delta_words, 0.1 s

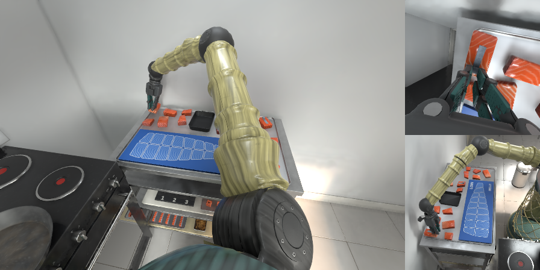R -314 547 920, -27 96 -7, 94 24 -25, 13. Base. Head -59 40. Camera 624, 0 65 76, 100 0 0

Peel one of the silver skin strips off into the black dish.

R right 2 down 2 away 2 close 3 B500500500
